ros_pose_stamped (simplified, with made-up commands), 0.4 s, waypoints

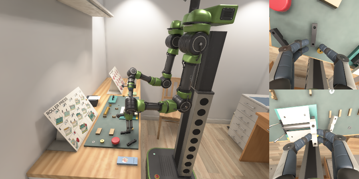R 441 -78 992, 1 -2 -100, 0 -100 2, 9, tips 0 -13 145, 12 13 146, -12 13 146. L 433 241 907, 0 0 -100, 27 -96 0, 28, tips 0 23 146, 12 -22 147, -12 -22 147. Base. Camera 378 1008 1510, 2 -93 -37, -100 -4 3
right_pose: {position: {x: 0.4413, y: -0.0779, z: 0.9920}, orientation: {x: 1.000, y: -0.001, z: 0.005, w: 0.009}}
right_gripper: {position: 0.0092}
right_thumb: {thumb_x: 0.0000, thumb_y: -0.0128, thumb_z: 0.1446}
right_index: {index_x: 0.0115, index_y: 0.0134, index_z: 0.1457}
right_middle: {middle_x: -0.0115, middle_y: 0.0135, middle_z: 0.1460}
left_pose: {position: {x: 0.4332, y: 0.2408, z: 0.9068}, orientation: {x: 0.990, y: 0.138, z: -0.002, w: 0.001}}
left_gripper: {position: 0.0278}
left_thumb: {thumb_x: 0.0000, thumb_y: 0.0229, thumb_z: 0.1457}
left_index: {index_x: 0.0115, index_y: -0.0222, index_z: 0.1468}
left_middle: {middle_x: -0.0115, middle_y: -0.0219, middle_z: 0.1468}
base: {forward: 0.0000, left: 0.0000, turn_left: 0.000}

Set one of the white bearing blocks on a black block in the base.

right_pose: {position: {x: 0.4413, y: -0.0781, z: 0.9787}, orientation: {x: 1.000, y: -0.001, z: 0.006, w: 0.009}}
right_gripper: {position: 0.0000}
right_thumb: {thumb_x: 0.0000, thumb_y: -0.0031, thumb_z: 0.1410}
right_index: {index_x: 0.0115, index_y: 0.0051, index_z: 0.1422}
right_middle: {middle_x: -0.0115, middle_y: 0.0041, middle_z: 0.1423}
left_pose: {position: {x: 0.4333, y: 0.2410, z: 0.9067}, orientation: {x: 0.990, y: 0.138, z: -0.002, w: 0.001}}
left_gripper: {position: 0.0280}
left_thumb: {thumb_x: 0.0000, thumb_y: 0.0232, thumb_z: 0.1457}
left_index: {index_x: 0.0115, index_y: -0.0221, index_z: 0.1469}
left_middle: {middle_x: -0.0115, middle_y: -0.0215, middle_z: 0.1465}
base: {forward: 0.0000, left: 0.0001, turn_left: 0.000}
